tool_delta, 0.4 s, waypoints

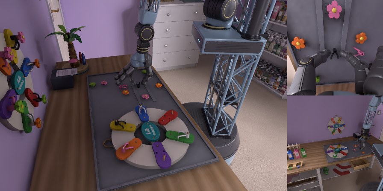R -23 534 907, -10 99 -2, -96 -10 -27, 27, tips 0 -26 177, 30 125 157, 0 24 178, -30 123 159. Camera 579, 0 57 82, 100 -1 0

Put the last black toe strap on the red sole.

R500500511500500500501t500500500i500500501m500500500r500502498
